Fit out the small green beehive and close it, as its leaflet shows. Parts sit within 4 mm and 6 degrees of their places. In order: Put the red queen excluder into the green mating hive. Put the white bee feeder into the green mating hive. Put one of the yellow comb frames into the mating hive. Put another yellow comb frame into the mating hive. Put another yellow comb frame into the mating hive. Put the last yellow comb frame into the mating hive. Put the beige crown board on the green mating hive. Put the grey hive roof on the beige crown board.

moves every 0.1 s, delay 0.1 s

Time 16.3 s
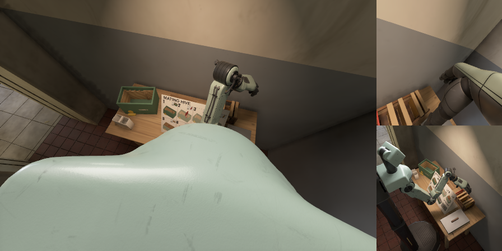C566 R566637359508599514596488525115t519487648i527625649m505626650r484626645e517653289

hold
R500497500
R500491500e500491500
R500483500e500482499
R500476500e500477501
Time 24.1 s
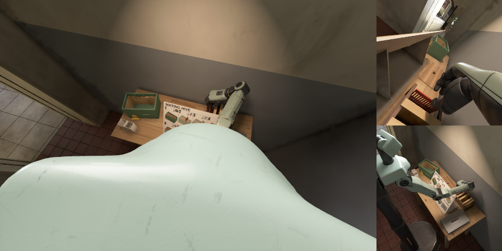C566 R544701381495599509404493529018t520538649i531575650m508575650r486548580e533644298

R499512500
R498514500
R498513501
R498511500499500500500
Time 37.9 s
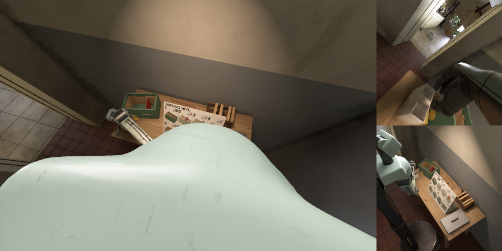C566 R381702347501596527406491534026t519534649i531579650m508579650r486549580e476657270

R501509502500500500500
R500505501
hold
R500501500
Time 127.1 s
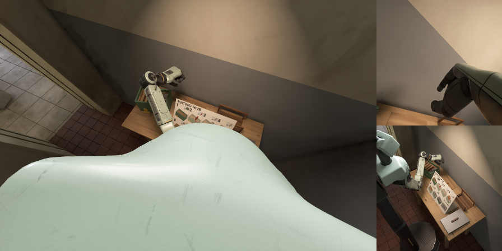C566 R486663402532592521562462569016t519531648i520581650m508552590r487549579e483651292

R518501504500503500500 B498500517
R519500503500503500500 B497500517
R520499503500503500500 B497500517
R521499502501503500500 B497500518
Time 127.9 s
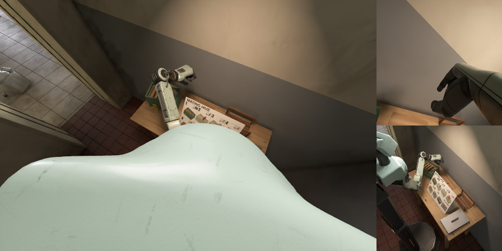C566 R504663405534592518569462562016t519531648i520581650m508552590r487549579e489651294

R524500500500504500500 B497500520
R525499500500504500500 B497500521
R525500501500504500500 B497500521
R526500501500504499500 B497500521
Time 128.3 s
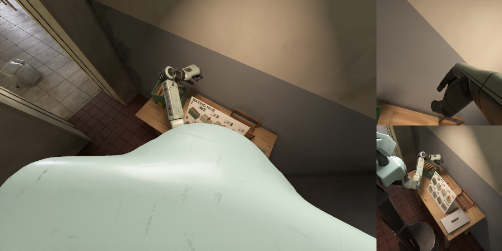C566 R515663405535592516572463558016t519531648i520581650m508552590r487549579e492651296

R526500500500504499500 B497500521
R526499500500504500500 B497500522
R527500499500504500500 B497500523
R527500498500505500500 B497500523
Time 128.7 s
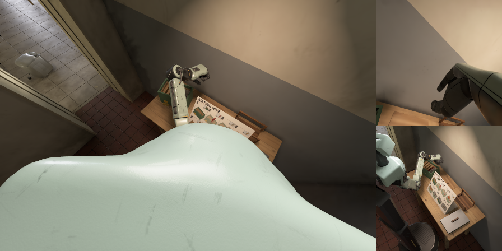C566 R526663405536592514576463553016t519531648i520581650m508552590r487549579e496650297

R528500498500505500500 B497500523
R528499498500505500500 B497500523
R528500497500504500500 B497500523
R529500496500504499500 B497500523
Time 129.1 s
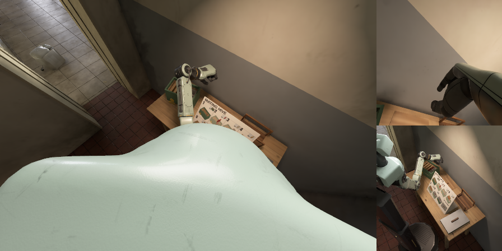C566 R539663404537592511580463548016t519531648i520581650m508552590r487549579e500650298

R529500496500505499500 B496500524
R529499496501505500500 B496500525
R529499494500505500500 B497500525
R529500494500505500500 B497500524
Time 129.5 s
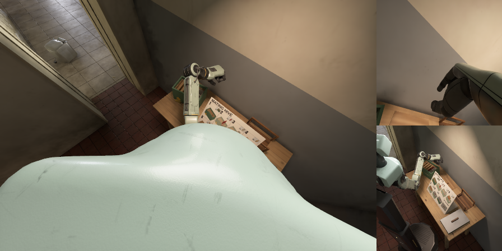C566 R552663402537592509583463542016t519531648i520581650m508552590r487549579e504649299

R530501494500505500500 B497500524
R530500493500505499500 B496500525
R530499492500505499500 B496500525
R529499491500505500500 B497500525
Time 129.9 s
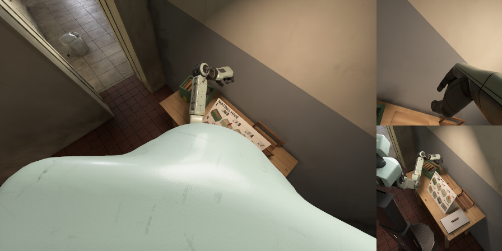C566 R565663399538592506586462536016t519531648i520581650m508552590r487549579e509649300

R529500491500505500500 B497500525
R530500491500505499500 B496500525
R530500490500505499500 B496500525
R529499489500505500500 B497500525
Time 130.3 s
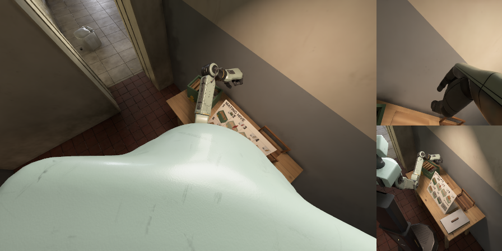C566 R579663395539592503588462529016t519531648i520581650m508552590r487549579e514648300

R529499488500505500500 B497500525
R529500488500505500500 B496500525
R529501488500505500500 B496500525
R528500487500505499500 B497500525
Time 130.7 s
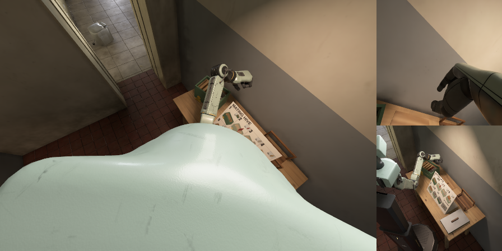C566 R592663389538592500590463522016t519531648i520581650m508552590r487549579e519647300

R528499486500505499500 B497500525
R528499486500505500500 B496500525
R527500486500505500500 B496500525
R527500485500505500500 B497500525
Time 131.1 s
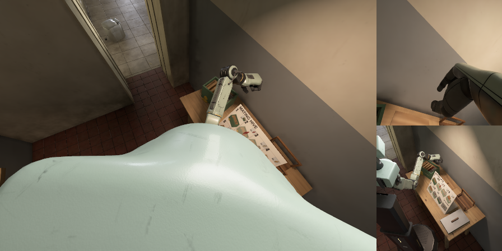C566 R604663383538592497592463515016t519531648i520581650m508552590r487549579e524646300

R527500484500505499500 B497500524
R527500484500505499500 B497500524
R526500484500505500500 B497500524
R524500484500505500500 B496500524
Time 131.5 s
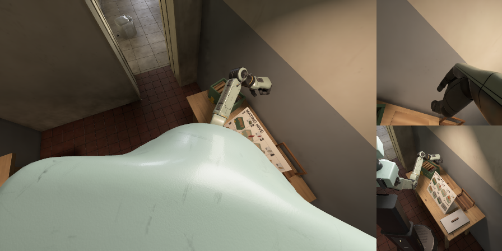C566 R616663376538592494592462508016t519531648i520581650m508552590r487549579e529645299

R524500483500505500500 B496500523
R524499482500505500500 B497500523
R524499482500504499500 B497500523
R523500483500504499500 B497500523
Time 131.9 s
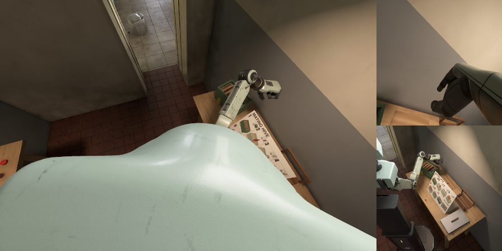C566 R627663368537592491593463501016t519531648i520581650m508552590r487549579e534644298

R522500482500505500500 B497500522
R522499482500505500500 B497500522
R521500481500504500500 B497500522
R520500482500504500500 B497500522
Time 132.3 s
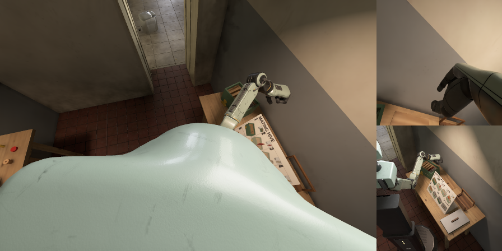C566 R637663360537592489593463495016t519531648i520581650m508552590r487549579e538643297

R520500482500504500500 B497500521
R520500481500505499500 B497500520
R519500481500505499500 B497500520
R518499482500504500500 B497500520
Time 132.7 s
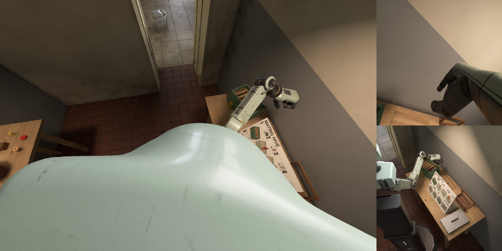C566 R646663352536592486592462488016t519531648i520581650m508552590r487549579e543642295

R517499482500504500500 B497500520
R516500481500504500500 B497500519
R516500482499504500500 B498500518
R516500482499504500500 B498500518
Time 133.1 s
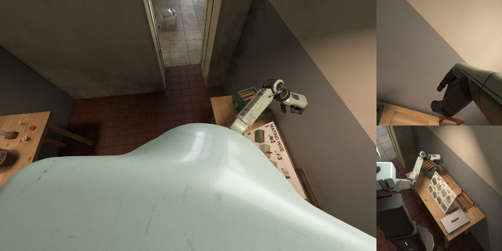C566 R653663343535592484591463483016t519531648i520581650m508552590r487549579e547641293

R515500483500504500500 B498500517
R514500483500503499500 B497500517
R513499483500503499500 B497500516
R512500482500503500500 B498500516
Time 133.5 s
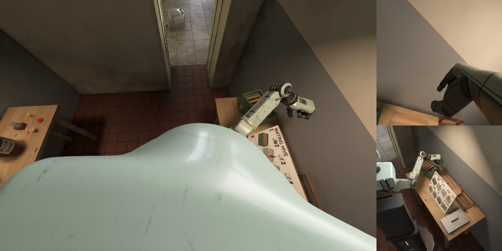C566 R660663336534592482590462478016t519531648i520581650m508552590r487549579e550640291

R512499483500503500500 B498500515
R512500485500503500500 B498500515
R511500485500503500500 B498500515
R511500484500503500500 B498500514
